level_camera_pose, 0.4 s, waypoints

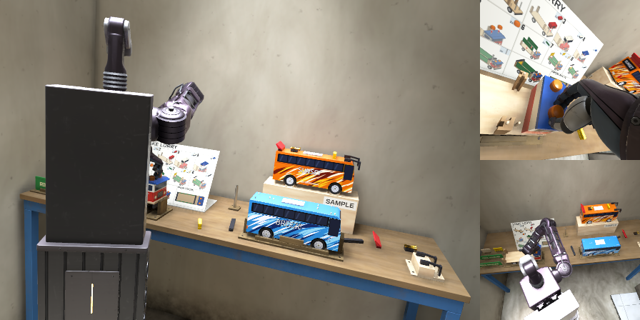R -327 409 1428, -1 100 -1, 67 1 74, 20, tips 13 23 105, 20 55 106, 5 55 105, -9 36 47, -18 36 43. Base. Camera 1358, 2 20 98, 99 -11 0
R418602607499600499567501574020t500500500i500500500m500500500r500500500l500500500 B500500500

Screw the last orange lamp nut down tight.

R418602607500600499594500533024t500497500i500504500m500503500r500499500
